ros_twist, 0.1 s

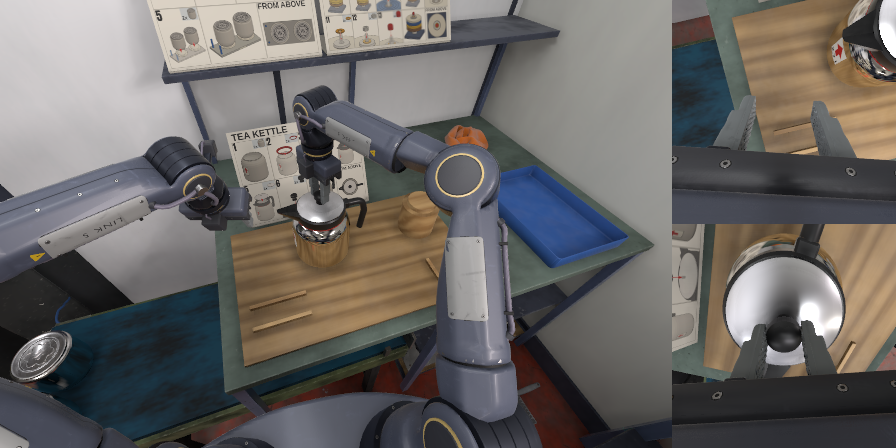R 592 -72 233, 0 0 -100, -87 -49 0, 31. L 497 122 271, 40 -7 -91, -17 -98 0, 51. Base. Head -10 48. Camera 50 -14 720, 66 -12 -74, -18 -98 0

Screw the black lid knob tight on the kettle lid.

right_twist: {linear: {x: 0.000, y: 0.000, z: 0.000}, angular: {x: 0.00, y: 0.00, z: -0.65}}
right_gripper: {position: 0.022}
left_twist: {linear: {x: 0.000, y: 0.000, z: 0.000}, angular: {x: 0.00, y: 0.00, z: 0.00}}
left_gripper: {position: 0.051}
cmd_vel: {linear: {x: 0.000, y: 0.000}, angular: {z: 0.00}}
head: {pan: 0.00, tilt: 0.00}
